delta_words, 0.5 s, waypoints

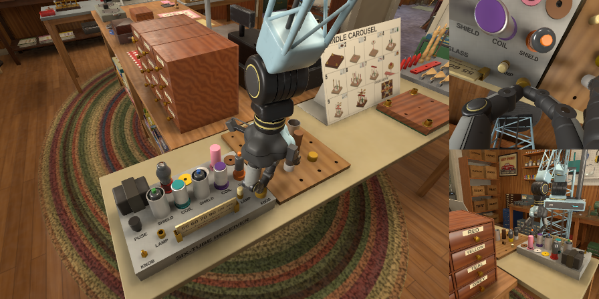R 76 465 381, -1 100 0, 65 0 76, 0, tips 0 -13 176, 30 115 165, 0 7 177, -30 115 165. Camera 560, -2 68 73, 100 3 0

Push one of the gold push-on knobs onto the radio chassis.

R up 2 tipaway 0t500500499i500505496m500499498r500503498
